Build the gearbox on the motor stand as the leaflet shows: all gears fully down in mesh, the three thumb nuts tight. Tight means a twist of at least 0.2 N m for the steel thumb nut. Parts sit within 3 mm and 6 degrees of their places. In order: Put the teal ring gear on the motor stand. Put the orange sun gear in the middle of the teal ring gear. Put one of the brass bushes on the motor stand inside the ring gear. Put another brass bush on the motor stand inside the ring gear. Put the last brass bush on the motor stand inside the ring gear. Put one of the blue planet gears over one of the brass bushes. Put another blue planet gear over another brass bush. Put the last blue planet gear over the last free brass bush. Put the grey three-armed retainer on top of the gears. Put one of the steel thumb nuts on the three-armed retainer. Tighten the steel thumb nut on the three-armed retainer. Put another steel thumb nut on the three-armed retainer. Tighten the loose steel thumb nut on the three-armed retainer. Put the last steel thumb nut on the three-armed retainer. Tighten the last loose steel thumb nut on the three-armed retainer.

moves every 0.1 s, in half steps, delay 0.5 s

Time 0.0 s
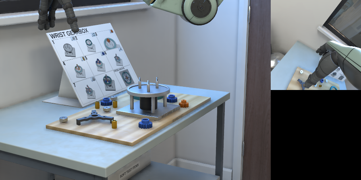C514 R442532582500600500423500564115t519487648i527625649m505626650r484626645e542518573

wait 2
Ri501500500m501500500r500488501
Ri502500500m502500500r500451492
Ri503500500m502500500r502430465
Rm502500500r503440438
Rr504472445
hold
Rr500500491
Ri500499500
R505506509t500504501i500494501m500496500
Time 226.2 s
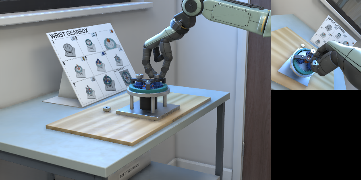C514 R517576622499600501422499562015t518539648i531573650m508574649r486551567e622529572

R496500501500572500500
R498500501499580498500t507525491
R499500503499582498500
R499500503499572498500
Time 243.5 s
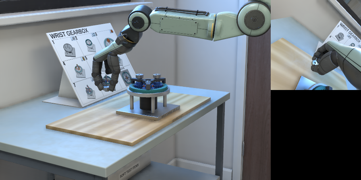C514 R475584620498600502413498550016t520539649i531575650m509574650r487551568e588529584

R537480491499446498500
R543480489497440499500
R547480488497436499500
R550478487499430498500
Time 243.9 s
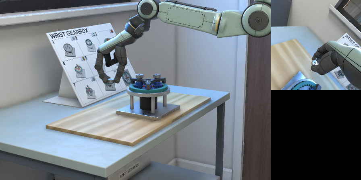C514 R480578618497600501401497516016t520539649i531575650m509575650r487552568e592529585

R554478484499422496500
R560478484499416496500
R561486485499416496500
R552508486499424496500
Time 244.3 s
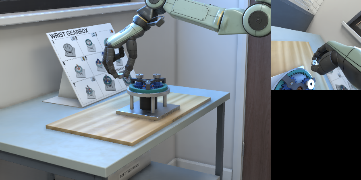C514 R489573616497600500404497472016t520539649i531575650m509575650r487552568e592529587

R540526488499438496500
R523530492501460496500
R509524497501480496500
R504514499
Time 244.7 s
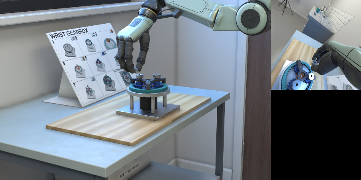C514 R501568612496600499436497423016t520539649i531575650m509575650r487552568e587528592

hold
R501500502499500498500
hold
hold
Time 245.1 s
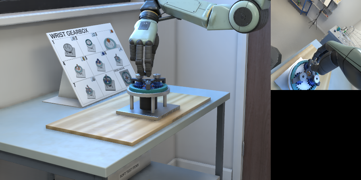C514 R508573610498600499471498404016t520539649i531575650m509575650r487552568e583527594

hold
R499500498
R501502497
R502504499
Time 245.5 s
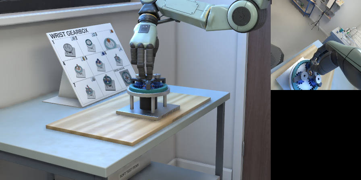C514 R509574610499600498472498404016t520539649i531575650m509575650r487552568e583527594

R500506500
R500506500
R500504500
R499502498
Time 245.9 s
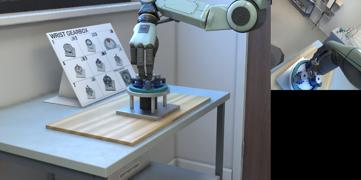C514 R508574610499600498472498404016t520539649i531575650m509575650r487552568e583527594

hold
hold
R499500498502512499500t500515496i499494499
R499500498502528499500t500514497i499495499
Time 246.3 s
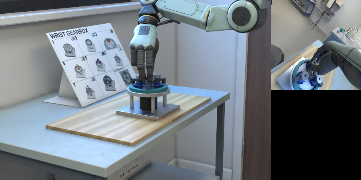C514 R509575610499600498472498404016t520539649i531575650m509574650r487552568e583527594

R500502500500558500500t500513497m499493497
R500502500500586500500t500511497i499497499m499494498
R502502499500592500500t500509497i499498499m499495498
R501502497501588502500t500507498i499499499m500497499
R499502498501582502500r500499501
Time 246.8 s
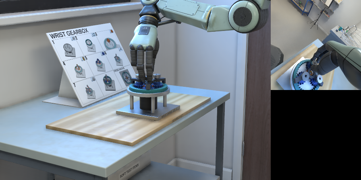C514 R509575610500600499463499407017t519538649i531574650m509574650r487552568e586528592

R500502500501576502500t501510497i500497499m500496498
R500500500501570502500t502514496i500496499m500494498
R500500500503562501500r500500499
R497500499503556501500t502516496i499495499m500493497
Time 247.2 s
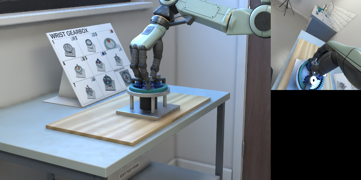C514 R509575610500600499414499449017t519538649i531575650m508574650r487552568e602530581

R497502499503554501500
R499502498501552502500t501515496
R499500498501550502500t501514496
R498502501502550499500
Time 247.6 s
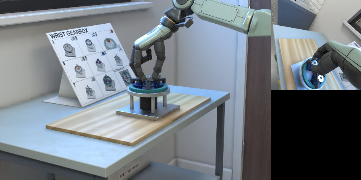C514 R509575610499600499400499499017t519538649i531575650m508574650r487551568e614530574

R498502501502550499500t502512497i499496499m499494498
R498502501500552500500
R498502501500556500500i499497499
R498500501502558499500t502512497
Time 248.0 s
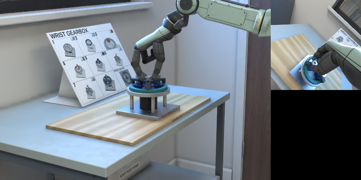C514 R509575610498600500408498538017t518538649i531574650m508574649r487551568e620529573

R498502501502562499500m500495498
R498502501499568498500
R498502501499576498500
R496502501499582498500
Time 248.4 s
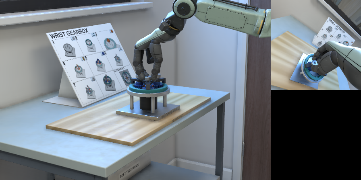C514 R509575609498600501430498571017t519538649i531574650m508574649r487551568e618530577

R496502501501578497500
R498500501501568496500
R499500503499548496500
R499500503499522498500
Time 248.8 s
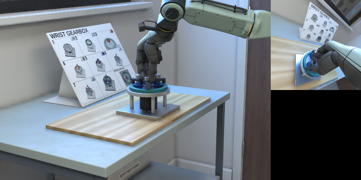C514 R509575609498600502475498597017t519538649i531574650m508574649r487551568e607530579

hold
hold
Rt502510497
R498500501499498498500t501504499i500499499m500498499
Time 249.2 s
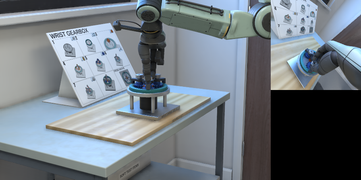C514 R509575609500600502523498597017t518538649i531574650m508574649r487551568e591529579

R498500501499488498500t500499500i500501500m500501500
R498500501500474500500
R501500502500446500500t500499500i500501500m500501500
R503502501499422498500i500501500m500501500
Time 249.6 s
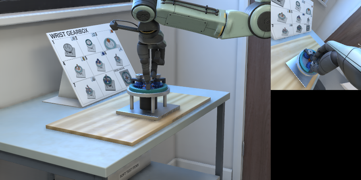C514 R509575609500600502526498597017t518538649i531574650m508574649r487551568e590529579

R504500501500416500500t500498500i500503500m500503500
R504500501499420503500t500495500i500505501m500506500r500499503
R503500501499428503500t500495499i500504500m500504500r500499506
R502500499501436502500t501498499i500502500r500499506
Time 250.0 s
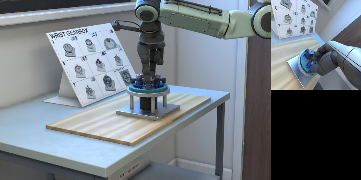C514 R508575609500600502503498600021t518536649i531575650m508576650r487551568e597530579

R502500499501440502500r500499507
R502502499501444502500t501501500r500499506
R503502501500448500500r500499505
R501500502498450501500
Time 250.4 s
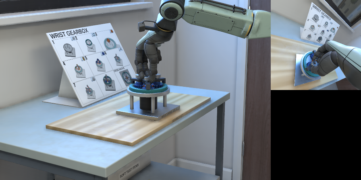C514 R509575610500600501446499584030t518531649i531580650m508581650r487550570e614530578

R501500502498450501500
R501502502500450500500
R501500502500452500500
R500500500498450501500
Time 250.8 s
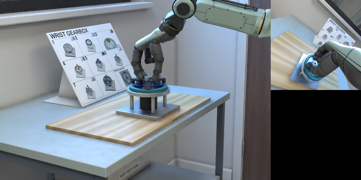C514 R509575609499600502416499554030t519532648i531580650m508581650r487549578e620529575

R500500500498446501500
R501500502500442500500
R499500503500440500500
R501500502499432498500
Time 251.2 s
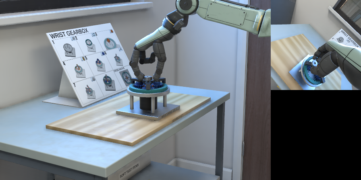C514 R509575610499600501402499519030t519532649i531580650m508581650r487549579e618529573

R501500502499424498500
R499500503499418498500
R499502503499410498500
R498500501499410498500
